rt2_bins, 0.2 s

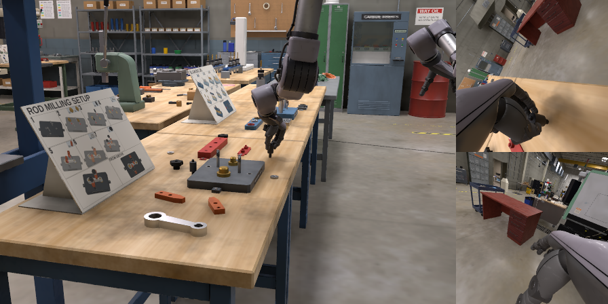R 419 -300 241, 34 -7 -94, -2 -100 7, 96, tips 15 -12 123, 26 105 124, 5 106 125, -16 106 122, -40 102 103. L 416 291 46, 23 22 -95, -70 71 0, 14, tips 15 -31 124, 22 -61 125, 5 -59 125, -11 -40 64, -27 -38 58. Base. Camera -1193 472 440, 97 -1 -25, -1 -100 0

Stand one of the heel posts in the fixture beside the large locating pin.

0 128 128 128 128 128 128 0 128 128 128 128 128 128 128 128 128 128 128 128 128 128 128 128 128 135 127 128 128 255 128 127 128 128 130 128 128 129 128 128 128 126 128 128 127 128 128 128
